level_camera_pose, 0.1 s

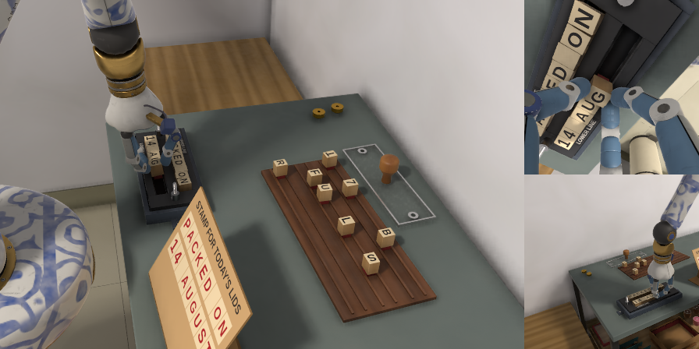R -180 647 877, 10 99 4, -96 11 -27, 16, tips 0 -30 147, 7 3 147, -9 4 147. Base. Camera 1499, 2 61 80, 100 -3 0
R455662469510599504404511473016t500500500i500500500m500500500 B500500500

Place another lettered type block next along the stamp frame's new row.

R455662470506600503404506473001t500505499i499496499m500498499
